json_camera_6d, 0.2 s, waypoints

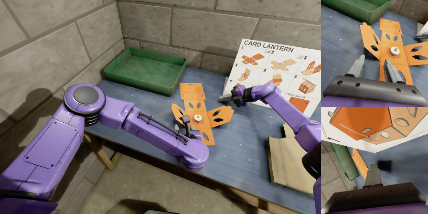R 332 -46 797, -60 7 80, 50 81 31, 0. L 102 94 644, 1 -24 97, 100 0 -1, 56. Base. Camera 593, 0 -66 -75
{"right": {"position": [0.332, -0.046, 0.797], "rotation": [0.620, -0.588, 0.519, 0.503, 0.806, 0.312], "gripper": 0.000}, "left": {"position": [0.102, 0.094, 0.644], "rotation": [-0.001, -0.971, -0.241, 1.000, 0.001, -0.010], "gripper": 0.056}, "base": [0.000, 0.000, 0.000]}

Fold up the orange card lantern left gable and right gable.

{"right": {"position": [0.332, -0.046, 0.796], "rotation": [0.619, -0.587, 0.521, 0.502, 0.806, 0.312], "gripper": 0.000}, "left": {"position": [0.104, 0.091, 0.655], "rotation": [0.000, -0.971, -0.241, 1.000, 0.002, -0.012], "gripper": 0.053}, "base": [0.000, 0.000, 0.001]}
